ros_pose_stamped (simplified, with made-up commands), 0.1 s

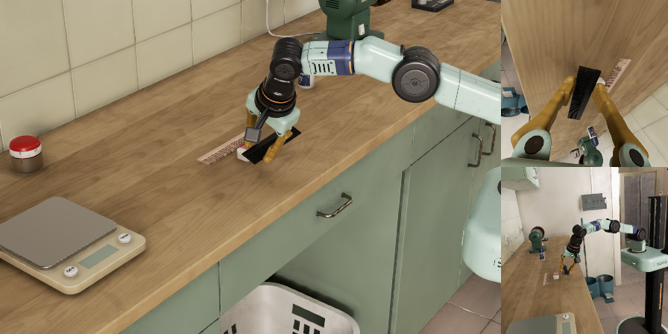R 534 19 56, 33 -28 -90, 90 -20 39, 29. Camera -3 1246 746, 36 -80 -48, -91 -41 -1
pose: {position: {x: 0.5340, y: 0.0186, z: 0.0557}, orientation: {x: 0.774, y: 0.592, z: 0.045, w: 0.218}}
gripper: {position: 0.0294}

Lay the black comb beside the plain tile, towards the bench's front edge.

pose: {position: {x: 0.5366, y: 0.0217, z: 0.0544}, orientation: {x: 0.779, y: 0.584, z: 0.048, w: 0.224}}
gripper: {position: 0.0188}
